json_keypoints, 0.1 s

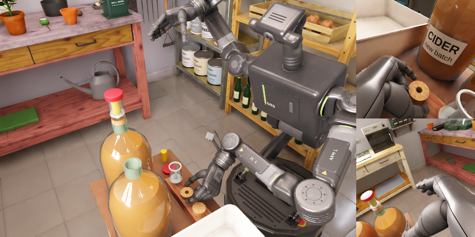R 439 -285 481, 68 41 -60, 56 -83 7, 96, tips 15 -12 123, 21 106 124, 4 106 125, -13 107 122, -28 104 102. L 581 -20 51, 60 -48 -64, -62 -78 0, 36, tips 15 -12 124, 15 -81 125, 6 -44 74, -10 -40 66, -22 -39 60. Camera 957 443 800, -48 -64 -59, -78 62 -4
{"right": {"points": [357.1, -334.1, 553.0, 406.7, -237.1, 476.4, 471.6, -332.8, 484.9], "thumb": [14.9, -12.0, 123.1], "index": [21.1, 105.6, 124.2], "middle": [3.9, 106.3, 125.3], "ring": [-12.6, 106.7, 121.6], "little": [-28.2, 104.3, 102.2]}, "left": {"points": [508.5, 37.0, 127.9, 563.5, -42.2, 51.2, 598.1, 1.5, 51.2], "thumb": [15.3, -11.8, 124.4], "index": [15.3, -81.5, 125.3], "middle": [6.1, -43.6, 74.4], "ring": [-10.1, -40.3, 65.8], "little": [-21.7, -39.2, 59.5]}}

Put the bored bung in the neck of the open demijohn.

{"right": {"points": [357.0, -334.2, 552.9, 406.7, -237.2, 476.2, 471.6, -333.0, 484.8]}, "left": {"points": [508.5, 37.2, 128.0, 566.0, -38.8, 51.3, 595.5, -1.7, 51.3], "thumb": [15.3, -17.8, 124.4], "index": [15.3, -76.5, 125.3], "middle": [6.1, -43.6, 74.3], "ring": [-10.2, -40.4, 65.5], "little": [-21.4, -39.2, 59.6]}}
